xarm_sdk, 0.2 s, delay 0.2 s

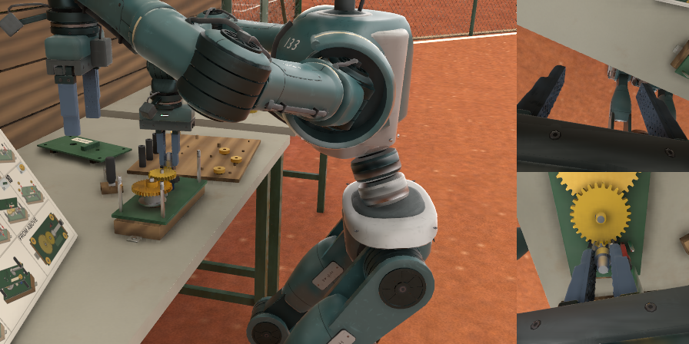R 381 -94 109, 0 -1 -100, 100 -4 0, 17. L 417 322 317, 0 0 -100, 0 -100 0, 80. Base. Camera 118 1154 559, 5 -93 -35, -100 -6 2
right.set_servo_cartesian([381.4, -94.2, 109.0, -179.9, 0.7, 88.0])
right.set_gripper_position(132)
left.set_servo_cartesian([416.6, 321.9, 316.9, 179.9, 0.2, 0.1])
left.set_gripper_position(618)
base.move(0.0, 0.0, 0.0)

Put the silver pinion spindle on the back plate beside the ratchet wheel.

right.set_servo_cartesian([381.6, -94.1, 105.1, -180.0, 0.7, 87.9])
right.set_gripper_position(248)
left.set_servo_cartesian([416.5, 322.0, 316.9, 179.9, 0.2, 0.1])
base.move(-0.1, 0.0, 0.0)
